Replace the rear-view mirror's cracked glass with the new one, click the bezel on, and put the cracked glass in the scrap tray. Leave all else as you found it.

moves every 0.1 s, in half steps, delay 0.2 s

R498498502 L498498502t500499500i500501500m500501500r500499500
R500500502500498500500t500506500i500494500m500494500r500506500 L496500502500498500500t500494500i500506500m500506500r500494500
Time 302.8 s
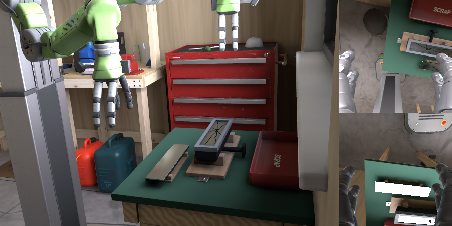C516 R460559459500600500518500598126t518426647i518574647m482574647r482426647e403515507 L544526514500600500482500402126t518574647i518426647m482426647r482574647e482479559

R504500502500492500500t500512500i500489500m500489500r500511500 L492506503500492500500t500488500i500512500m500512500r500488500
R510502501500484500500t500511500i500489500m500489500r500511500 L486514502500484500500t500489500i500512500m500512500r500488500
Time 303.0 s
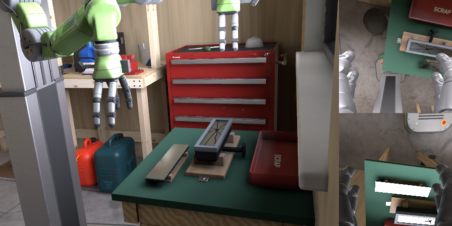C516 R460559459500600500517500599126t518427647i518572647m482572647r482428647e403515507 L544526514500600500483500401126t518572647i518428647m482428647r482572647e482480559

R518506500500476500500t500509499i500489499m500490499r500511499 L478524502500476500500t500491500i500511500m500511500r500489500
R524508499500470500500t500506500i500489500m500489500r500511500 L472532501500470500500t500494500i500511500m500511500r500489500
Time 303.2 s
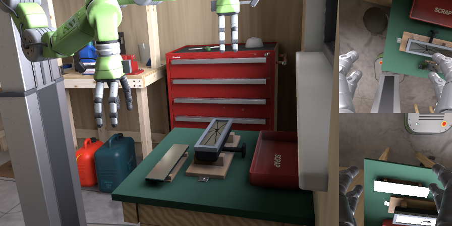C516 R462559459500600500512500599111t518437647i518564647m482564647r482436647e404515506 L543528514500600500488500401110t518563647i518437647m482437647r482563647e482481559

R526508501500466500500t500505500i500489500m500489500r500511500 L472534501500466500500t500495500i500511500m500511500r500489500
R526508501500464498500t500506500i500488500m500488500r500512500 L470536501500464500500t500495500i500511500m500511500r500489500
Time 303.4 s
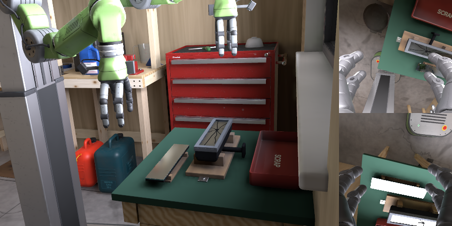C516 R464560458499600500500500600100t518441647i518557647m482558647r482443647e406516505 L540531514500600500500500400100t518559647i518443647m482443647r482557647e479485559

R528508499500464498500t500507500i500489500m500489500r500511500 L470536501500464500500t500493500i500510500m500510500r500490500
R528508499498464498500t500508500i500489500m500489500r500511500 L470536501500464500500t500492500i500504500m500504500r500496500
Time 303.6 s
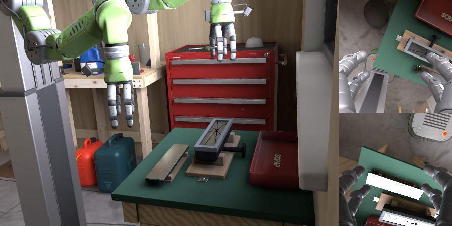C516 R467561458500600501487499599091t518444647i518551647m482551647r482449647e408517503 L537535514500600500513500401090t518556647i518450647m482450647r482550647e477489560

R528508499498464500500t500508500i500495500m500495500r500505500 L470536499500464500500t500491500i500504500m500504500r500496500
R526508501500464500500t500508500i500495500m500495500r500505500 L470536499500464500500t500501500i500502500m500502500r500498500
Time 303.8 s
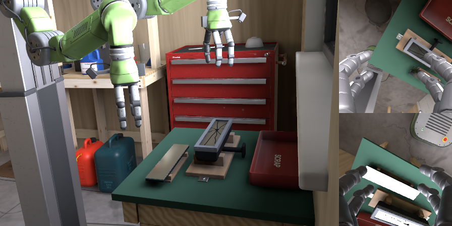C516 R471562458500600500473500596079t518449647i518544647m482544647r482456647e410518501 L534539514500600500527500404080t518551647i518454647m482454647r482546647e475493561

R526508501500464498500t500509500i500496500m500496500r500504500 L470536501498464500500t500492500i500520498m500520498r500480498
R528508499500464498500t500498500i500497500m500498500r500503500 L470536501498464500500t500500499i500501500m500501500r500499500
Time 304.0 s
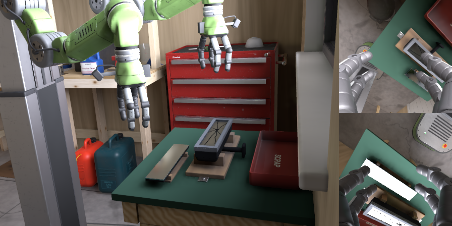C516 R474563458499600500460500592072t518454647i518541647m482542647r482459647e412519500 L531544513500600500540500408076t518547647i518456647m482456647r482544647e472497561

R528508499500464500500t500511498i500479496m500479496r500521496 L470536501500464500500t500496500
R528508499500464500500t500503500i500499500m500499500r500501500 L470536499500464500500
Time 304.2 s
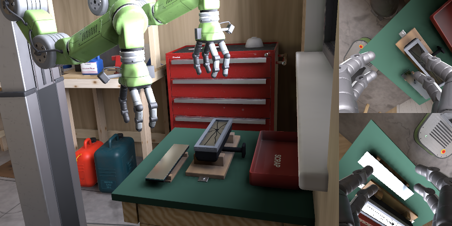C516 R477565457500600500448500585065t518458647i518539647m482539647r482461647e414520499 L528548513500600500552500415063t518544647i518465646m482465646r482535646e470501563

R528508499500464498500t500505500 L472536499500464500500t500498500
R528506501500464498500 L470536501500464500500
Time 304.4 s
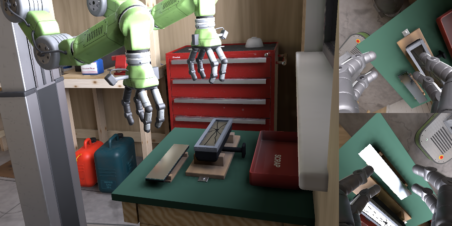C516 R480566457499600500437499577050t518463646i518529645m482529645r482471645e417521497 L524552513500600500564500423070t518545647i518458647m482458647r482542647e467504563

R526508501500464500500 L470534501500464500500
R526508499498464500500 L470536501500464500500
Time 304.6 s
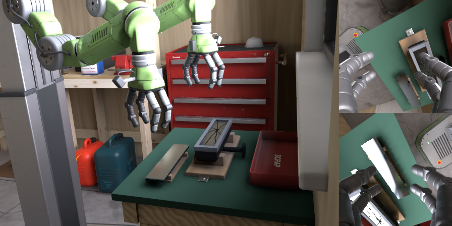C516 R484567457500600500426499568058t518462647i518536647m482537647r482464647e419521496 L522556513500600500574500432070t518543647i518457647m482457647r482543647e465507564

R528508499498464498500 L470538501500464500500
R526508501500466498500 L472534499498466500500
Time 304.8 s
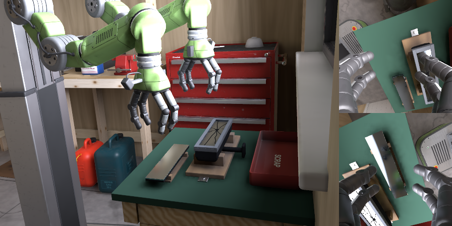C516 R487568456499600500418499557059t518462647i518537647m482538647r482463647e422522495 L518560513500600500582500443070t518543647i518457647m482457647r482543647e463510565

R524506501500468498500 L474532499498468500500
R518504500500474500500 L478524500500474500500
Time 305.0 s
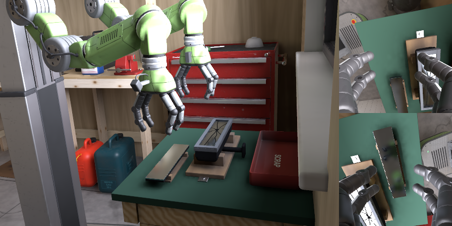C516 R490569456500600500411500545060t518462647i518538647m482538647r482462647e424522494 L515564512500600500589500454070t518543647i518457647m482457647r482543647e460512566

R512502501500482500500 L484516502500482500500
R506500501 L492508503500490500500
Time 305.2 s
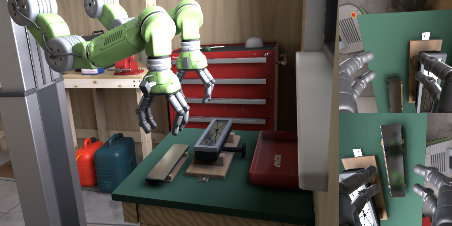C516 R492570456499600500407499536060t518462647i518538647m482538647r482462647e426522493 L513567512500600500593500464070t518543647i518457647m482457647r482543647e459514567

R500500502500498498500 L496502502
R498498502
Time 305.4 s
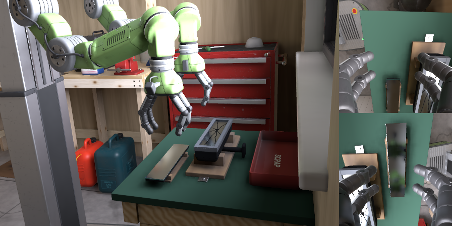C516 R493570456499600500405499532060t518462647i518538647m482538647r482462647e427522492 L512568512500600500595500468070t518543647i518457647m482457647r482543647e458514567

hold
hold
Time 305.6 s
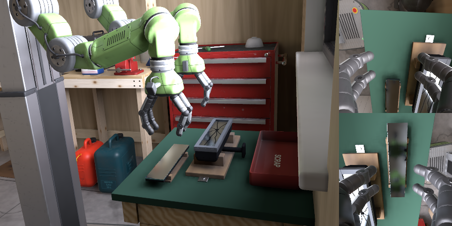C516 R493570456500600500405500532060t518462647i518538647m482538647r482462647e427522493 L512568512500600500595500468070t518543647i518457647m482457647r482543647e458514567

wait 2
R496496504 L496498504
hold
L498498504
